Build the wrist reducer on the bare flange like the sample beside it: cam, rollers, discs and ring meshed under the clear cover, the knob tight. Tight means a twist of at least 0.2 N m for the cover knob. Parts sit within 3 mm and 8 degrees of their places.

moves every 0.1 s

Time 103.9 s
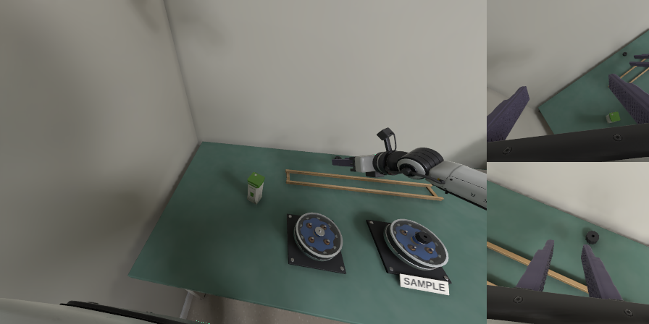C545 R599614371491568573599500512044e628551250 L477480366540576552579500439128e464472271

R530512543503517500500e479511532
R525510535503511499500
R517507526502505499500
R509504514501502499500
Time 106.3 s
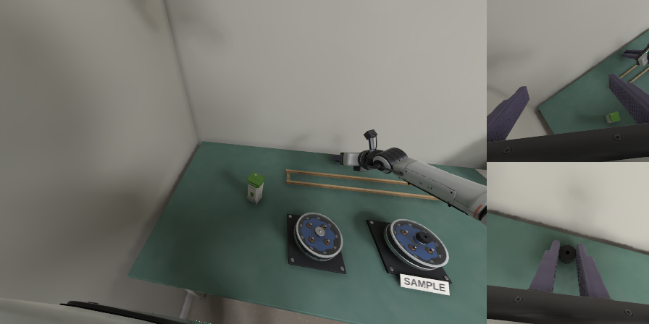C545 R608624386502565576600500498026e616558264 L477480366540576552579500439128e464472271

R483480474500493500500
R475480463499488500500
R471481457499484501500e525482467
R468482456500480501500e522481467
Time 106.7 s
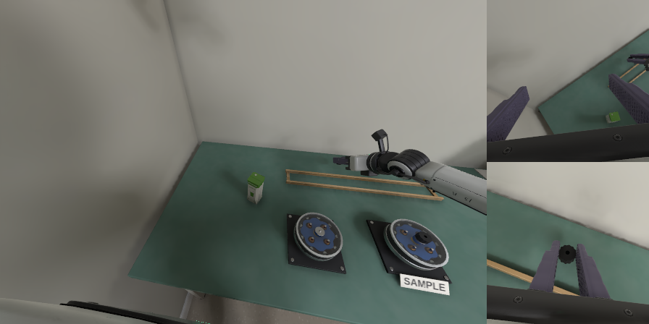C545 R599616372490566575599499514026e626552252 L477480366540576552579500439128e464472271

R468484455500478501500
R468485454499478500500
R468485453499479500500
R467486453499479501500
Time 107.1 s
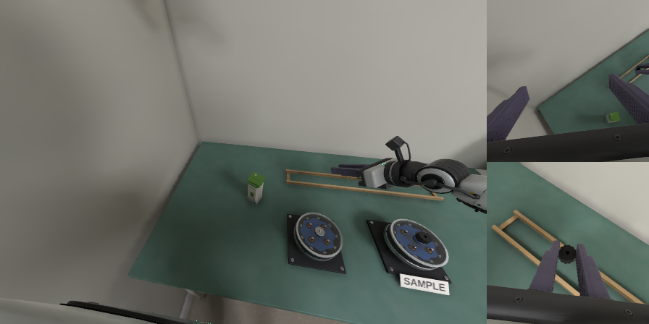C545 R585609352468566568590499543026e633546238 L477480366540576552579500439128e464472271

R467487453500478501500
R468488452500478501500
R468489452500478501500
R468490451499478500500
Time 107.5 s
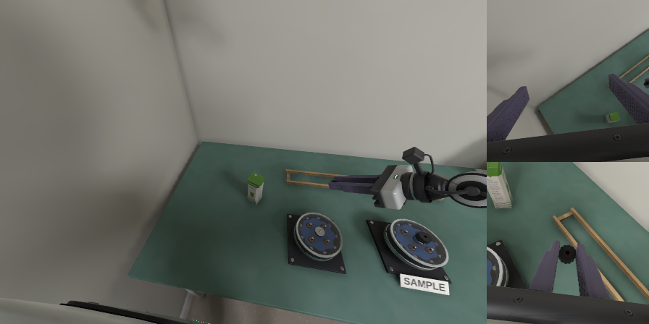C545 R572604331448566555573499569026e636544227 L477480366540576552579500439128e464472271

R469492451499478500500
R469495450499479501500
R470499451500481501500
R472502453500484501500
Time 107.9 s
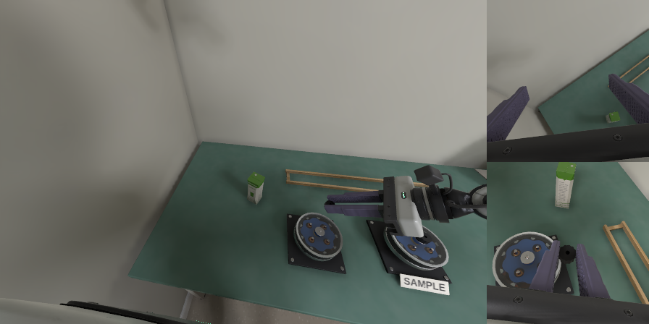C545 R559601310435566537549499587026e637542219 L477480366540576552579500439128e464472271

R477506463500490501500
R484509474499495500500
R492507486499498500500
hold
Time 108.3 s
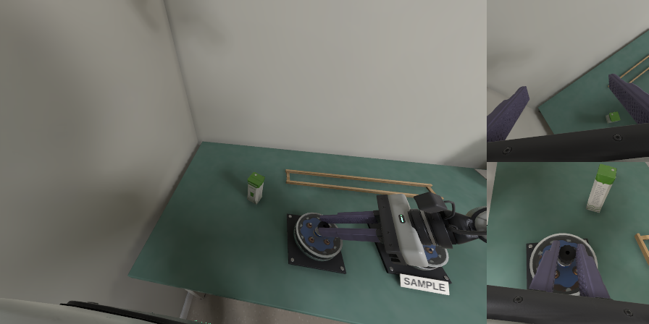C545 R552604298431566531540500591026e637541215 L477480366540576552579500439128e464472271

hold
hold
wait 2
R500500501
hold
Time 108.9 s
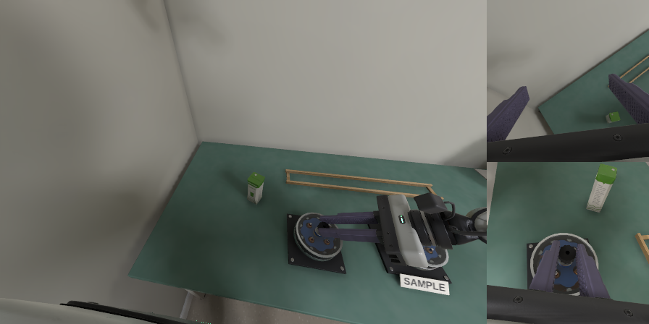C545 R552604298431566530540500591026e637541216 L477480366540576552579500439128e464472271

R500500501
hold
hold
R499503500
R499506499
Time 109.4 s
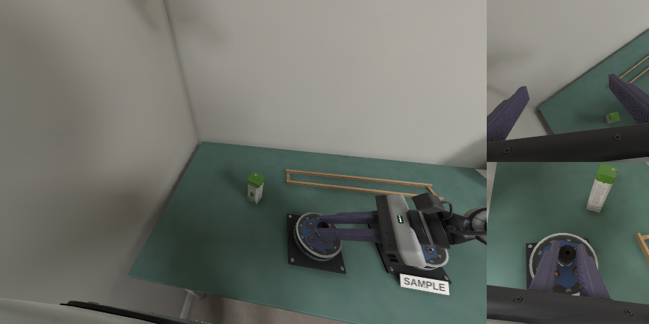C545 R551605298431566530540500591026e637542216 L477480366540576552579500439128e464472271

R499506500
R499503500
hold
R500501499
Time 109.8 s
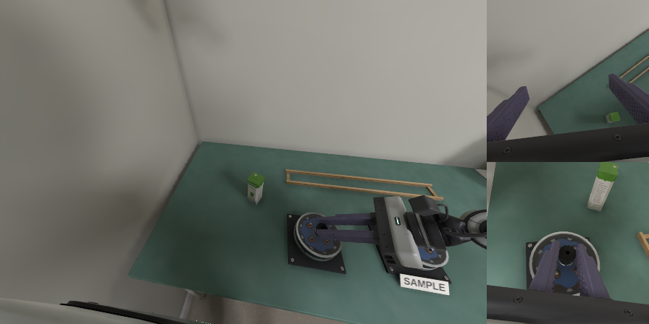C545 R551606298431566530540500591026e637542216 L477480366540576552579500439128e464472271

R501501499
R502501500
R501500500
R500500501
